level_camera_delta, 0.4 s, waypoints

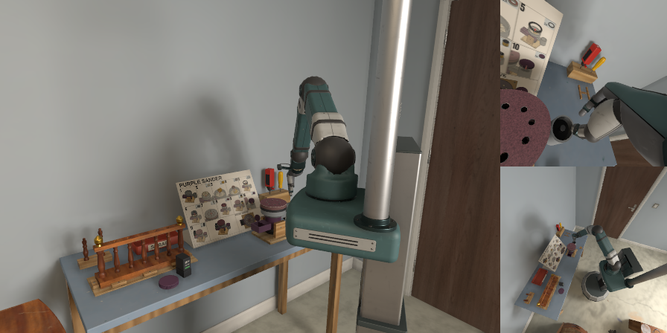R 198 490 1499, -3 100 -3, 1 3 100, 10, tips 15 29 124, 15 65 126, 7 44 72. Base. Camera 684, 0 23 97, 100 0 0

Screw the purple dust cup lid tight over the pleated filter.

R480486481500496500537t500473501i500527500m500500502
